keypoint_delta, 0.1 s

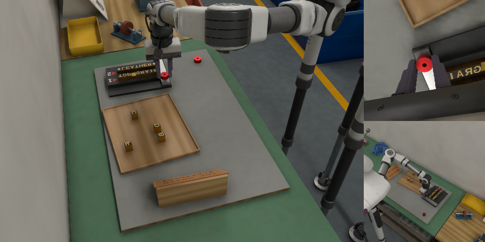R -79 712 990, 0 100 0, -99 0 -13, 26. Base. Camera 772, -2 68 73, 100 3 0

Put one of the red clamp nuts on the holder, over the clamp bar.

R500504500475500497525500503
